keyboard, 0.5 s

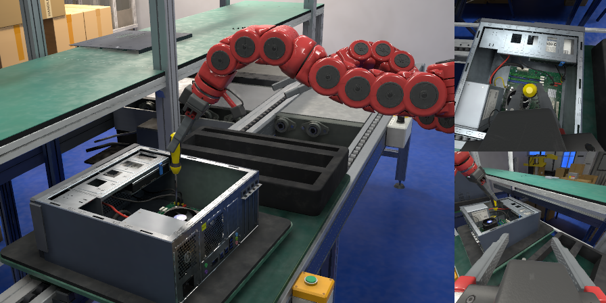R 143 391 1375, -91 32 -28, -28 4 96, 80. L -121 429 1089, -50 85 14, 27 0 96, 23. Camera 1518, -1 38 92, 100 1 0

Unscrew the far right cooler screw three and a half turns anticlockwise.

L> d4 s2 k1 e37 j2 x23
